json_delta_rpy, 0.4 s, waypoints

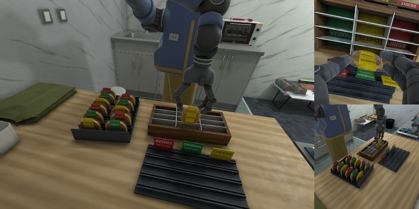R 660 159 162, 0 0 -100, -30 95 0, 67, tips 0 -46 177, 15 40 178, -15 47 179. Base. Camera 1167 160 503, -79 -23 -57, -31 95 5

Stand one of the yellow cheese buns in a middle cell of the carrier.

{"arm": {"position": {"x": -0.5, "y": -0.2, "z": -5.9}, "rotation": {"roll": 0.4, "pitch": 0.4, "yaw": 0.5}, "grip": 0.33, "thumb": {"thumb_x": 0.0, "thumb_y": 7.0, "thumb_z": -1.0}, "index": {"index_x": 0.0, "index_y": -2.0, "index_z": 0.0}, "middle": {"middle_x": 0.0, "middle_y": -9.1, "middle_z": -1.0}}, "base": {"forward": -0.1, "left": 0.2, "turn_left": 0.0}}
